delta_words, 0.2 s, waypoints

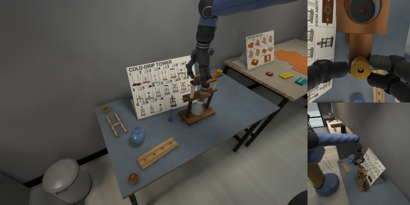R 227 448 654, 0 100 -1, 44 -1 -90, 28, tips 0 -26 159, 15 25 160, -15 24 160. Base. Head -10 43. Camera 775, 0 69 73, 100 0 0

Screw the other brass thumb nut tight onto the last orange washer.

R left 1 near 1 ccw 24 open 1t500500500i500499500m500500500 B500500500
